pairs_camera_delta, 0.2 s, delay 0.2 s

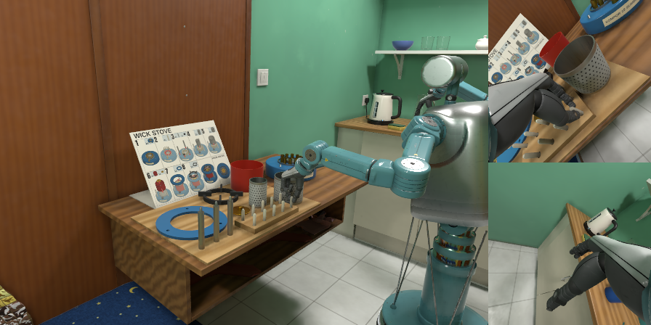R 983 -252 1904, -2 96 29, -18 -29 94, 96, tips 15 -12 123, 21 106 124, 4 106 125. L 169 128 1247, -2 96 29, 65 23 -72, 1, tips 15 -34 124, 16 -56 125, 6 -44 71. Base. Camera 538, 2 -96 -29

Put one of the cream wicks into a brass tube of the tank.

L: position x=+1 y=-44 z=-12 grip=-1 thumb thumb_x=+0 thumb_y=-2 thumb_z=-1 index index_x=+0 index_y=+2 index_z=+0 middle middle_x=+0 middle_y=+0 middle_z=+0 | base forward=+0 left=+0 turn_left=+0.0
